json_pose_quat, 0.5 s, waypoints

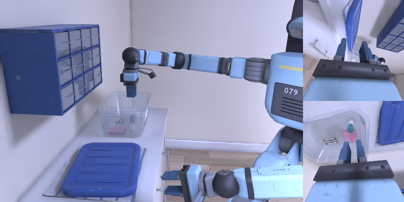R 602 -568 211, 0 0 -100, 71 71 0, 18. L 783 -108 66, 48 -84 -24, 7 -23 97, 37. Camera 1261 407 557, -59 -74 -31, -78 62 0
{"right": {"position": [0.602, -0.568, 0.211], "rotation": [0.001, 0.382, 0.924, -0.002], "gripper": 0.018}, "left": {"position": [0.783, -0.108, 0.066], "rotation": [0.592, 0.765, 0.182, 0.175], "gripper": 0.037}}

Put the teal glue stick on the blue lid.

{"right": {"position": [0.597, -0.576, 0.155], "gripper": 0.052}}
